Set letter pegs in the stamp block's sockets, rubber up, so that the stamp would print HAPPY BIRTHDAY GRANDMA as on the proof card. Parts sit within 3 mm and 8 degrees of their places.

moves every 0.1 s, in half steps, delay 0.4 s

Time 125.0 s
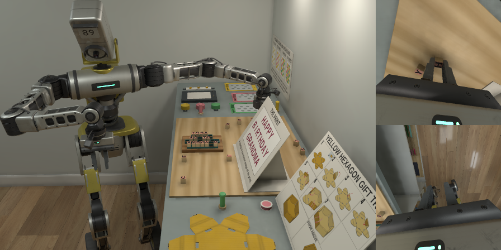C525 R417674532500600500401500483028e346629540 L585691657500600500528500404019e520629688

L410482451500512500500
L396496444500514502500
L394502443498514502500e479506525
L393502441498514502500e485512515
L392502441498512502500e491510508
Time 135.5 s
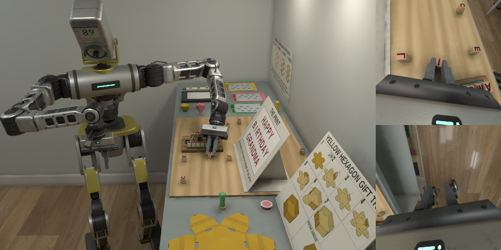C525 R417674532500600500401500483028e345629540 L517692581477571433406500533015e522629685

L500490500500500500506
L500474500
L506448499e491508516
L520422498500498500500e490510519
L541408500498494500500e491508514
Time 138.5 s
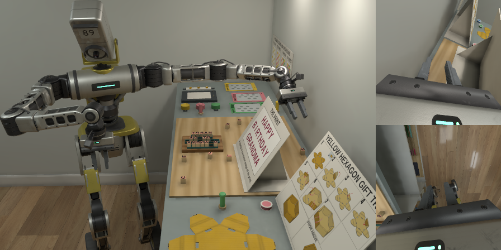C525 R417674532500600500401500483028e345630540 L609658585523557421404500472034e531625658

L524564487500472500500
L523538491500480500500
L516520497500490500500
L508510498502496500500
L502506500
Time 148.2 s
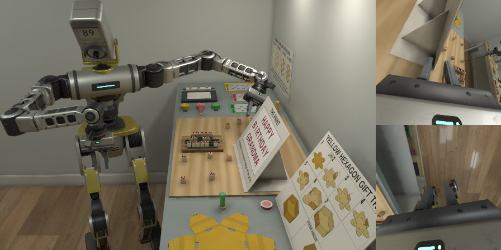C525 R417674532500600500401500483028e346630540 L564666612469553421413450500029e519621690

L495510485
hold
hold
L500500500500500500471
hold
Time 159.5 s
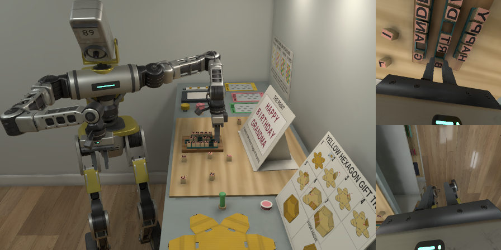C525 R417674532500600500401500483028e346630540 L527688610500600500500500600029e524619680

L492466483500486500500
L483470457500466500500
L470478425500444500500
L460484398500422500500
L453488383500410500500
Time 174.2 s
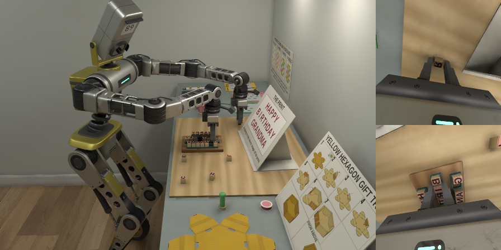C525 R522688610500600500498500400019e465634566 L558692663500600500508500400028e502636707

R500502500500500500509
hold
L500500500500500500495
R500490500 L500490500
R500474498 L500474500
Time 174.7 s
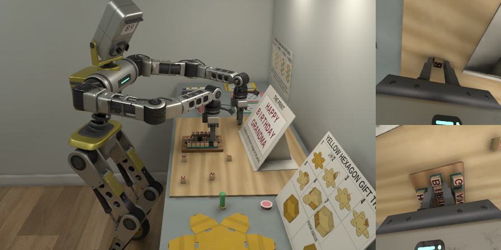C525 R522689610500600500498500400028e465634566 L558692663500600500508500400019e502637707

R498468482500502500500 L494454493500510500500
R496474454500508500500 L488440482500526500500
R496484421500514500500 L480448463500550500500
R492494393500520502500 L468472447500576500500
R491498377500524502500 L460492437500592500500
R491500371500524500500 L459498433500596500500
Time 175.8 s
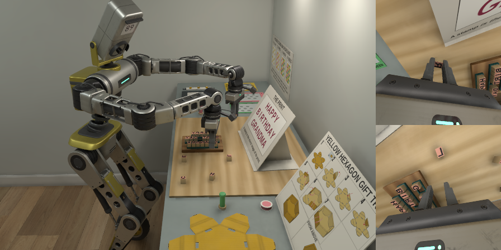C525 R520682576500600500477500403028e454631543 L548680646500600500433500426019e503631701

R495514426498514500500 L459500431498600500500
R497518458 L459500433500598500500
R501512484 L459500433500598500500
R501506496 L459500433500600500500
L459500433500600500500
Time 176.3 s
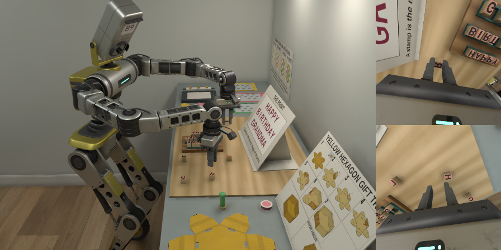C525 R517683545500600501458501409028e446631534 L537680628500600500400500510019e503631690

R500500502500502500500 L461500433500598500500
L462500434500594500500
L466500444500580500500
R500500500 L475502460498558500500
L487504478498534500500
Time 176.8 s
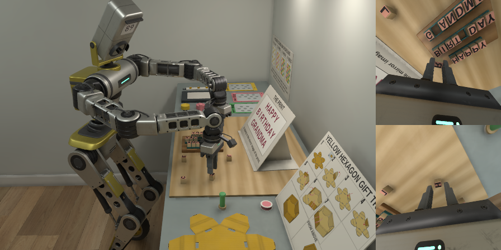C525 R517686541500600500456500410028e446632534 L526680609500600500448500586019e501629675

L496506493
L500506500
L500504500500500500500
hold
hold
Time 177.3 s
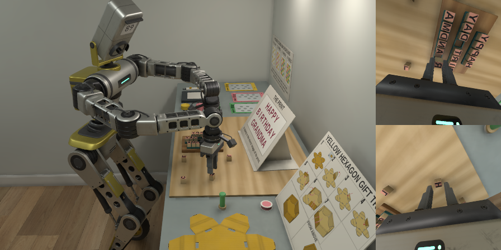C525 R517686541500600500455500410028e446632534 L520680598500600500501500600019e499629668

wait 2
R500514500 L498516502502496500500
R500526500 L498532502
R500532500500502500500 L500532500500500500500
R500526500 L500518500500506500500
R498516500 L500514500500504500500
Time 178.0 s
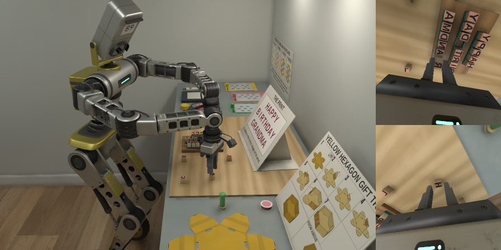C525 R517686541500600500455500410028e446632534 L520681598500600500501500600019e499630667

R500508500 L500512500500498500500
L500510500
hold
hold
R500500500500500500488 L500500500500500500510
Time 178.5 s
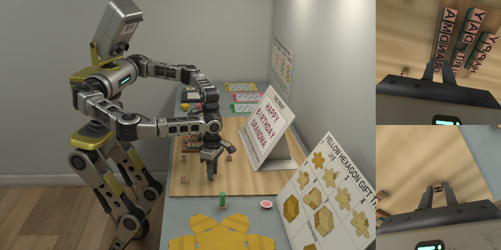C525 R517692541500600500455500411028e445635534 L519688598500600500502500600019e499633667

L500500500500500500509
hold
R500500500500500500495
R500496500 L500496500
R500482500 L500484502
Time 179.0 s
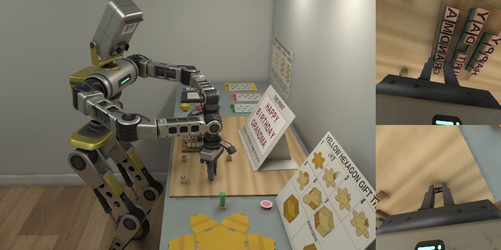C525 R517692541500600500455500411019e446635534 L519688598500600500501500600029e499633667

R499464504500498500500 L504470507
R497446525500494500500 L514468530500498500500
R493440553500490500500 L526474558500496500500
R488458588500484500500 L543480589500496500500
R484482616500478500500 L552484610500496500500
R482498630500474502500 L555488617500494502500
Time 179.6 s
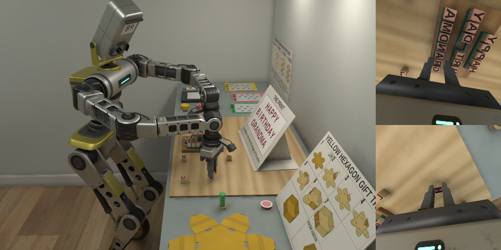C525 R517687542500600500456500410019e445632534 L520684600500600500501500600028e500631670

R481502635500474502500 L556488619500494502500
R479502635502474500500 L556488619500494500500
R479500633502474500500 L556486619500494500500
R482500630500474502500 L556486619500494500500
R483500622500476502500 L558488619500494500500
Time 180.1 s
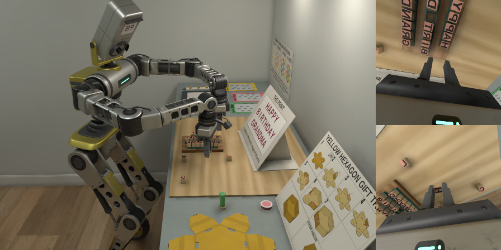C525 R513680570500600499473499404019e450631539 L532679626500600500496500600028e503629695

R487500593502482500500 L555488617502494500500
R492502559502488500500 L551488608502494500500
R498506527 L538490582
R500508508 L526496554500498500500
L513498524
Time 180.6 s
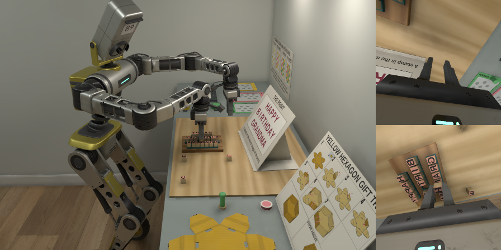C525 R508680605500600500496500400019e460632553 L548676659500600499490500600028e500627715

hold
L500500500
hold
R500500500
hold
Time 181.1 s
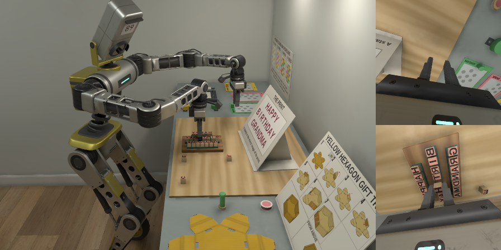C525 R508681610500600500500500400019e461632555 L555674675500600500488500599028e499626719

hold
R500516500500498500500
R502532500
R502532500500504498500
R500520502500508498500
R500514500500504500500
R500512500500498500500
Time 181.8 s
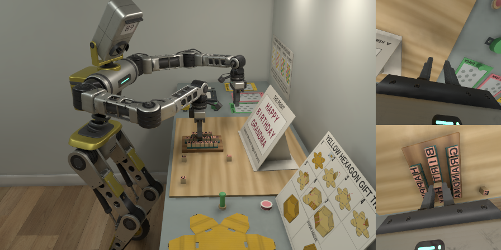C525 R508684610500600500500500400019e461634555 L555674675500600500488500599028e499626719

R500512500500496500500
hold
hold
R500500500
R500500500500500500510
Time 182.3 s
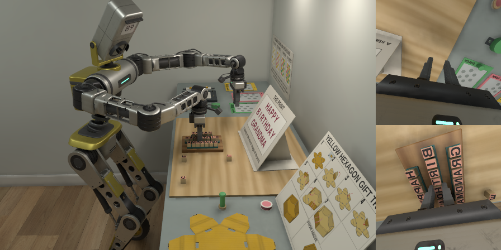C525 R508688610500600500499500400019e461636555 L555674675500600500488500599028e499626719

R500500500500500500509
hold
hold
R500496500
R500482500
R498462498
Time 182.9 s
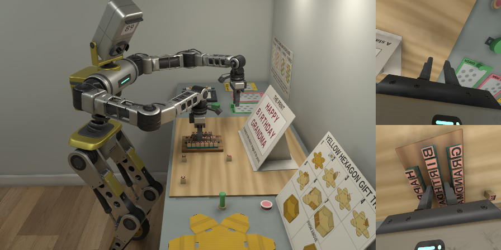C525 R508689610500600500499500400028e461636555 L555674675500600500488500599028e499626719

R491430494
R475404487
R446396468e478444454
R418402452e457430433
R400430441e438440417
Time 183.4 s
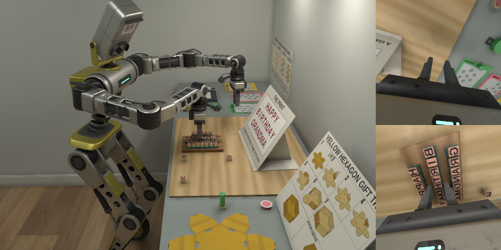C525 R507680609500600500499500400028e460632554 L555674675500600500488500599028e499626719

R391462437e425456418
R391484437e420478423
R398496442
R423502455
R449502472
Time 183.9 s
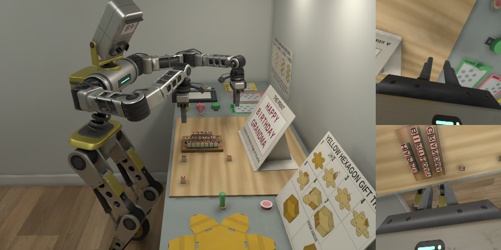C525 R485659597501600500499500400028e447617536 L555674675500600500488500599028e499626719

R475502487
hold
hold
hold
hold
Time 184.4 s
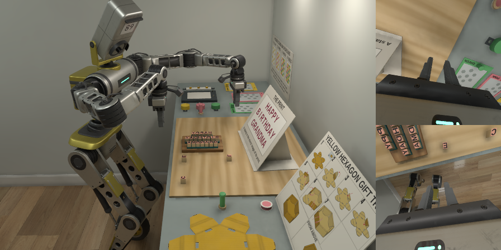C525 R467658587501600500499500400028e433617524 L555674675500600500488500599028e499626719

hold
hold
hold
hold
hold
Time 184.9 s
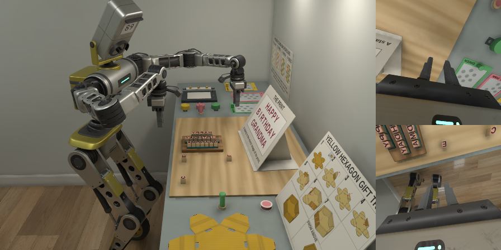C525 R467658587500600500499500400028e433617524 L555674675500600500488500599028e499626719

hold
hold
hold
hold
hold
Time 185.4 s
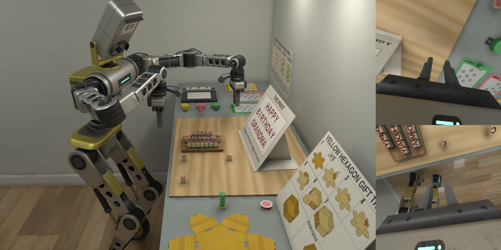C525 R467658587500600500499500400028e433617524 L555674675500600500488500599028e499626719

done
